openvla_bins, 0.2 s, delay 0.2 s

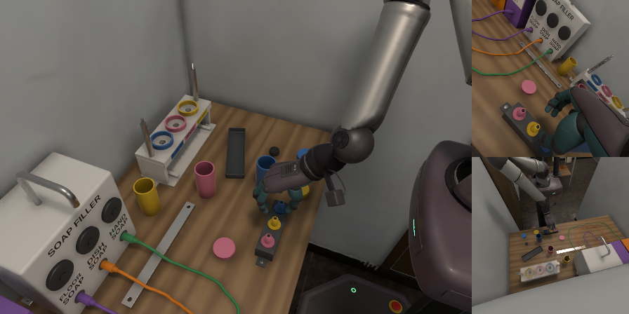R 94 115 742, 0 68 73, -99 -10 8, 36, tips 15 21 124, 24 73 125, 6 72 125, -10 40 66, -22 39 60. Base. Camera 735, 0 -68 -73

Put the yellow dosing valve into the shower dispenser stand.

128 137 138 128 128 128 56 128 130 128 128 125 128 128 125 128 128 128 128 128 128 128 128 128 128
